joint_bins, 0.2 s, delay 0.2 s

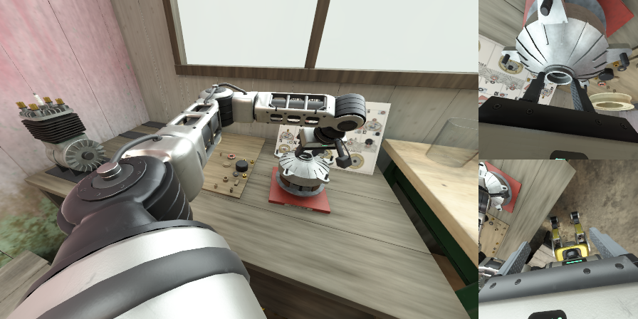R joints 163 -9 -134 53 -7 109 -135, 342 26 488, 0 0 -100, 0 -100 0, 110. L joints 96 53 -92 101 61 -102 -73, 506 353 164, 26 50 -83, -89 46 0, 48. Torso joints 357. Base. Head 60 35. Camera 86 77 448, 42 71 -57, 86 -51 0

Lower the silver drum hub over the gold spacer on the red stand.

128 128 128 128 128 128 128 255 123 128 126 128 125 132 131 89 128 128 128 128 128 128
